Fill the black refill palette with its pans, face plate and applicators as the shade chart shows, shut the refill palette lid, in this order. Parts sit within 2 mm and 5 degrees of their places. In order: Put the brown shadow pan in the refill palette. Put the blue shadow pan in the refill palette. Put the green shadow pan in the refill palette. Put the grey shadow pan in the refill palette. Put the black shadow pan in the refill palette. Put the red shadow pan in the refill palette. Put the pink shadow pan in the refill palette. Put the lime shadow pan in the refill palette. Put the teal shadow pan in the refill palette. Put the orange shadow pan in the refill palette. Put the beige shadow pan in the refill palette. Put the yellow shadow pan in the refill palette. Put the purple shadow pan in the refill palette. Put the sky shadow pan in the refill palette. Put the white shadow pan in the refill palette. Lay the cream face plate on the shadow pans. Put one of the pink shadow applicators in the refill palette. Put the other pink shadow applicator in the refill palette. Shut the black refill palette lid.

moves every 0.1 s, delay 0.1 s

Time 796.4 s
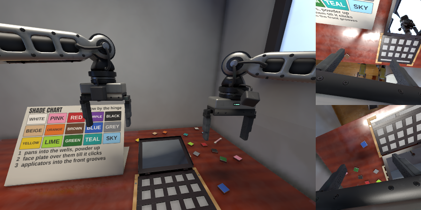C514 R551546326500600500400500499110e601503271 L460536328500600500600500501110e413493279 E499514

B500500584
B500500584
B500500583
B500500581
B500500579
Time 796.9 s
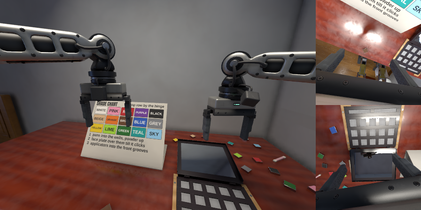C514 R551546326500600500400500499110e601503271 L460536328500600500600500501110e413493279 E499514

B500500578
B500500576
B500500572
B500500568
B500500565
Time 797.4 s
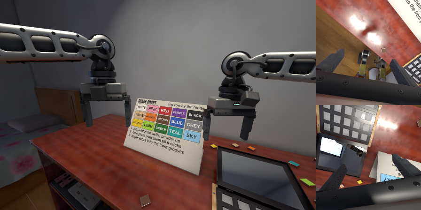C514 R551546326500600500400500499110e601503272 L460536328500600500600500501110e413493279 E499514

B500500561
R501500500 B500500556
L501500500 B500500551
B500500546
B500500540
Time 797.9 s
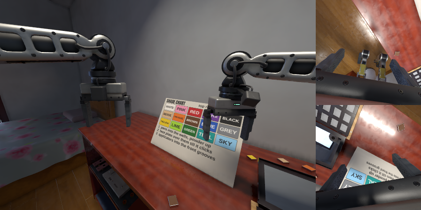C514 R551546326500600500400500499110e601503272 L460536329500600500600500501110e413493278 E499514

B500500535
B500500529
B500500523
L501500500 B500500517
R501500499 B500500511
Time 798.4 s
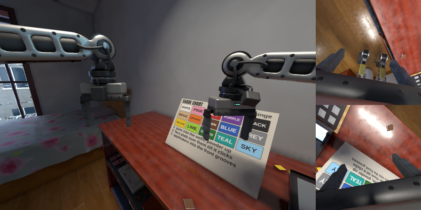C514 R551546326500600500400500499110e600503274 L460536329500600500600500501110e412493277 E499514

L501500500
hold
hold
hold
E499500
E486505
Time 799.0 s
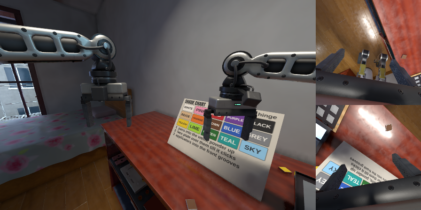C514 R551546326500600500400500499110e600503274 L461536329500600500600500501110e412493277 E499514

E459514
E425526
E394537
E371545
E361549
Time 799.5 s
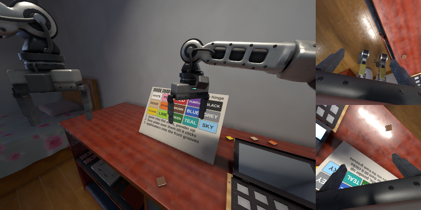C521 R516543338500600500406500466110e579500305 L430533311500600500594500534110e401491246 E480520

E364547
E381541
E410531
E446519
hold
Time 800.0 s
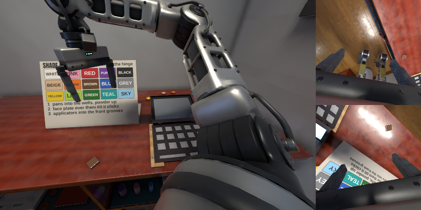C534 R446538327500600500446500416110e516495339 L394528253500600500554500584110e410486184 E443533

hold
hold
hold
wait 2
R500504497500500499500
R500509493499500498500
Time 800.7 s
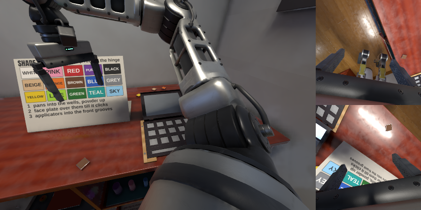C535 R441538324500600500450500413110e510495340 L393528248500600500550500587110e413485179 E440534

R500518487498499496500
R500525481497499495460
R499532476496499494460
R499536472496498493460e480507498
R500538471496498492488e478507496
